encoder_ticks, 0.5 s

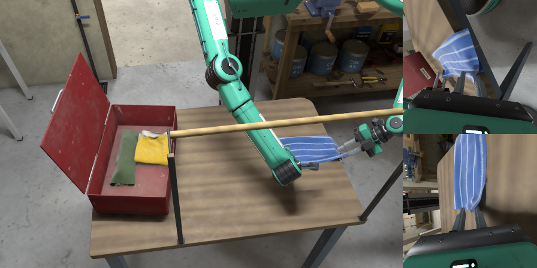R joints 62 -2 -105 26 -52 93 -67, 558 2 34, -70 30 -64, 70 12 -71, 22. L joints 61 45 -103 72 140 -48 130, 568 230 29, -9 -72 -69, 63 49 -60, 22. Torso joints 809. Base. Camera 1270 -420 1091, -63 10 -77, 16 99 0
2757,2023,858,2347,1452,3101,1285,22,2747,2563,875,2866,3642,1504,3522,22,809,0,0,2048

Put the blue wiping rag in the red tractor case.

2799,2070,868,2399,1455,3123,1300,22,2722,2581,921,2831,3646,1448,3396,29,809,0,0,2048
